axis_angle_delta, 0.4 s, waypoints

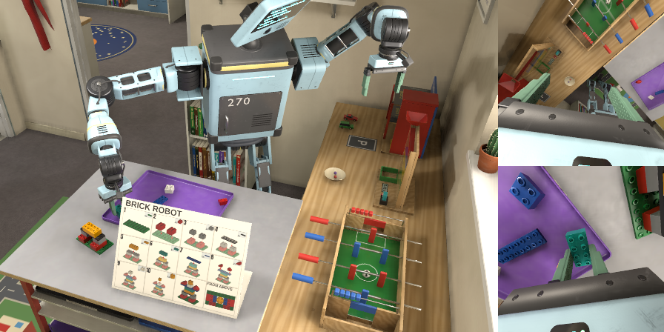R 351 -570 45, -1 0 -100, 45 -89 0, 30. L 473 353 512, 0 0 -100, 0 -100 0, 110. Base. Camera 1686 -427 1175, -78 21 -59, 24 97 3

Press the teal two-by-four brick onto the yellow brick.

right position: 3.4 -2.9 5.0; rotation: 0.00 -0.04 1.00 5.8; gripper: 0.0
left position: 0.0 0.1 0.0; rotation: -0.47 -0.84 -0.29 0.1
base: 0.0 0.0 0.0
